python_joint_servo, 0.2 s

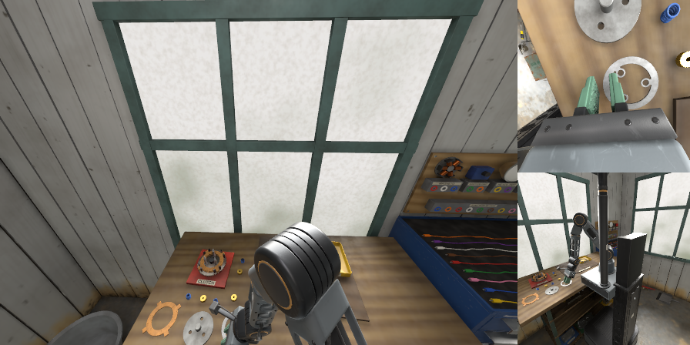R joints -41 29 141 123 24 16, 279 275 44, 6 49 -87, 99 -11 0, 20. Torso joints 574. Base. Camera 31 170 771, 89 3 -46, 4 -100 0
arm.servo_j([-0.717, 0.511, 2.461, 2.145, 0.411, 0.279])
arm.gripper.move(0.020)
torso.move(0.574)
base.move(0.000, 0.000, 0.000)

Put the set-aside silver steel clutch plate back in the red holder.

arm.servo_j([-0.717, 0.525, 2.458, 2.162, 0.417, 0.259])
